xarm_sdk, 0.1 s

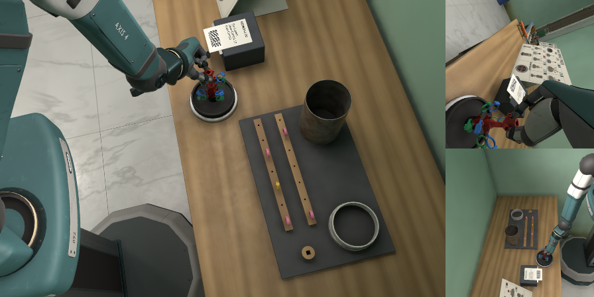R 433 327 140, 45 -11 -89, 29 96 3, 4, tips 14 28 125, 22 54 125, 6 40 64. Base. Camera 418 -187 945, 1 36 -93, 97 -22 -8
arm.set_servo_cartesian([432.7, 327.0, 140.1, 178.2, 27.6, 162.4])
arm.set_gripper_position(38)
arm.move_thumb(13.7, 27.7, 125.0)
arm.move_index(21.7, 53.7, 125.2)
arm.move_middle(5.7, 40.5, 63.8)
base.move(0.0, 0.0, 0.0)

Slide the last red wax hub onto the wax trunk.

arm.set_servo_cartesian([434.4, 326.5, 137.4, 178.7, 23.1, 158.1])
arm.set_gripper_position(0)
arm.move_thumb(15.9, 30.9, 125.2)
arm.move_index(21.4, 50.1, 124.1)
arm.move_middle(5.7, 40.6, 63.9)
base.move(-0.1, 0.0, 0.0)
